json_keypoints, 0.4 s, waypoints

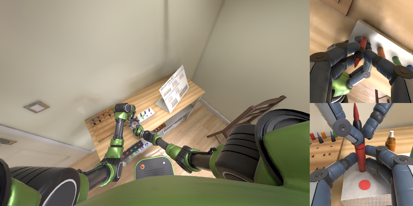R 500 130 66, 91 39 -11, 40 -92 0, 8, tips 0 -13 145, 12 12 146, -12 12 146. L 508 130 110, -9 9 -99, 78 -61 -13, 6, tips 0 11 144, 12 -11 146, -12 -12 146. Base. Camera 102 -10 939, 54 -8 -84, -15 -99 0
{"right": {"points": [390.7, 82.7, 79.1, 494.7, 142.7, 65.6, 505.6, 117.4, 65.5], "thumb": [0.0, -13.0, 144.9], "index": [11.5, 11.6, 145.7], "middle": [-11.5, 11.8, 145.9]}, "left": {"points": [519.2, 118.4, 228.8, 517.9, 121.8, 108.1, 497.7, 137.5, 111.5], "thumb": [0.0, 11.3, 144.4], "index": [11.5, -11.4, 146.1], "middle": [-11.5, -11.8, 145.7]}, "base": [0.0, 0.0, 0.000]}

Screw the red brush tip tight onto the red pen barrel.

{"right": {"points": [391.0, 83.2, 79.2, 496.4, 139.7, 65.6, 504.4, 121.4, 65.6], "thumb": [0.0, 9.8, 133.4], "index": [11.5, -8.6, 136.3], "middle": [-11.5, -8.3, 136.6]}, "left": {"points": [506.0, 111.3, 228.7, 506.0, 117.8, 108.5, 506.2, 137.6, 111.2], "thumb": [0.0, 2.2, 140.6], "index": [11.5, -2.6, 143.0], "middle": [-11.5, -6.0, 143.6]}, "base": [-0.1, -0.2, 0.000]}
